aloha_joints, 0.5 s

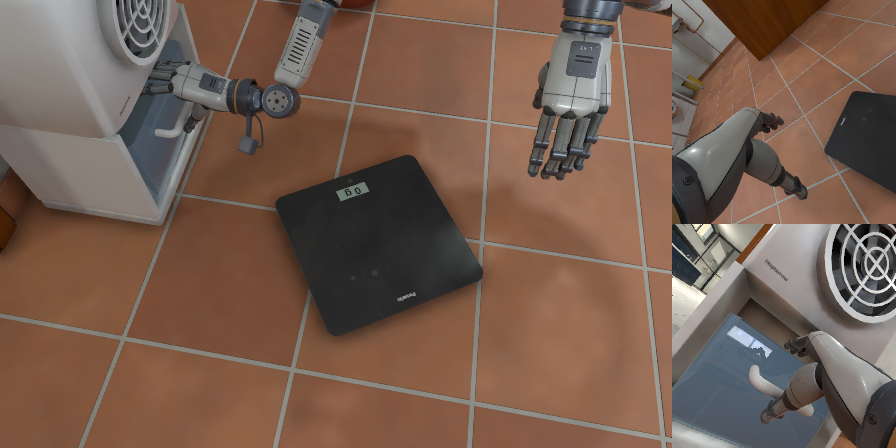R joints 3 12 10 42 92 72 -47, 279 -536 168, 1 -78 -63, 1 -63 78, 96, tips 15 -12 123, 21 106 124, 4 106 125, -13 106 122, -28 104 102. L joints 6 14 -34 130 -7 -97 35, 371 72 340, 0 0 -100, -100 0 0, 96, tips 15 12 123, 21 -106 124, 4 -106 125, -13 -107 122, -28 -104 102. Torso joints 58. Camera 893 -107 920, -50 -9 -86, -18 98 0
[0.105, 0.240, -0.593, 2.272, -0.120, -1.694, 0.610, 1.00, 0.015, 0.012, 0.123, 0.021, -0.106, 0.124, 0.004, -0.106, 0.125, -0.013, -0.107, 0.122, -0.028, -0.104, 0.102, 0.059, 0.218, 0.180, 0.726, 1.604, 1.255, -0.818, 1.00, 0.015, -0.012, 0.123, 0.021, 0.106, 0.124, 0.004, 0.106, 0.125, -0.013, 0.106, 0.122, -0.028, 0.104, 0.102, 0.058]

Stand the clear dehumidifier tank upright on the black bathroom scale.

[0.105, 0.240, -0.593, 2.272, -0.120, -1.694, 0.610, 1.00, 0.015, 0.012, 0.123, 0.021, -0.106, 0.124, 0.004, -0.106, 0.125, -0.013, -0.107, 0.122, -0.028, -0.104, 0.102, 0.058, 0.217, 0.179, 0.726, 1.603, 1.256, -0.818, 0.75, 0.015, -0.012, 0.123, 0.022, 0.072, 0.128, 0.003, 0.074, 0.127, -0.013, 0.068, 0.122, -0.030, 0.083, 0.110, 0.058]
